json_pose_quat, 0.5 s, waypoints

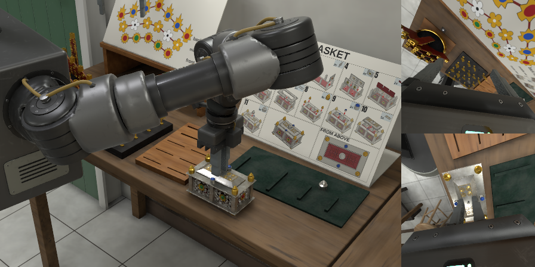R 438 -232 86, 0 0 -100, 98 22 0, 18. L 536 318 288, 0 0 -100, 64 -77 0, 110. Base. Camera -223 -975 788, 54 66 -52, 78 -63 1
{"right": {"position": [0.438, -0.232, 0.086], "rotation": [0.001, -0.626, -0.780, 0.000], "gripper": 0.018}, "left": {"position": [0.536, 0.318, 0.288], "rotation": [0.002, 0.940, 0.340, 0.000], "gripper": 0.110}, "base": [0.000, 0.000, 0.000]}

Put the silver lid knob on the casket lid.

{"right": {"position": [0.438, -0.232, 0.094], "rotation": [0.002, -0.625, -0.780, 0.000], "gripper": 0.028}, "left": {"position": [0.535, 0.318, 0.287]}}
